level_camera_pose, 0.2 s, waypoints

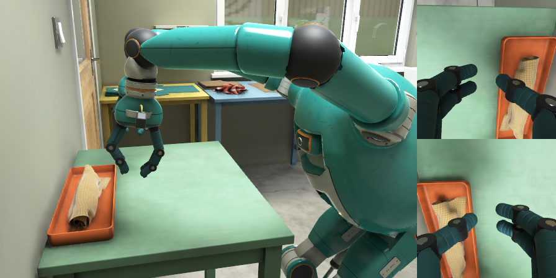R -210 279 985, -12 99 -2, 97 13 22, 22, tips 0 -20 145, 12 19 146, -12 20 146. L -149 278 697, -13 99 -2, -98 -13 -17, 22, tips 0 20 145, 12 -19 146, -12 -19 146. Base. Camera 1220, 0 30 95, 100 0 0
R448570496488599498597513522022t500500500i500500500m500500500 L463569424487599498402487483022t500500500i500500500m500500500 B500500500

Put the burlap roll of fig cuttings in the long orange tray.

R451568497489599498597511520022t500499500 L466568425490599499402490482022
